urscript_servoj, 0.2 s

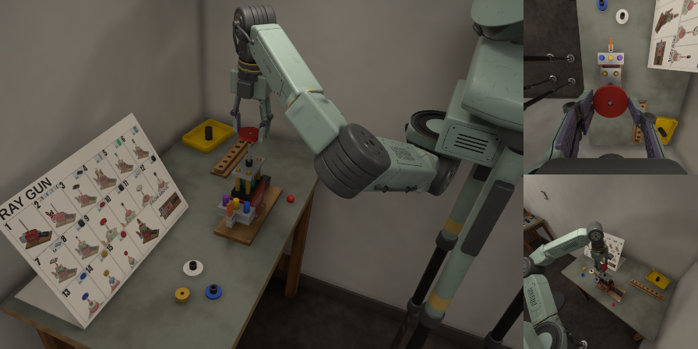R joints -75 113 65 104 60 106 46, 626 115 1059, -1 0 -100, 100 8 -1, 56. Torso joints 615. Base. Camera 244 870 1571, 33 -72 -61, -89 -45 6
servoj([-1.3028, 1.9723, 1.1372, 1.8208, 1.0530, 1.8585, 0.8063])
rq_move(136)
set_torso([0.615])
set_base([0.000, 0.000, 0.0000])

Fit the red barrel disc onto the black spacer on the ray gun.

servoj([-1.3038, 1.9677, 1.1414, 1.8275, 1.0571, 1.8539, 0.8047])
rq_move(148)
set_base([0.000, 0.000, -0.0001])
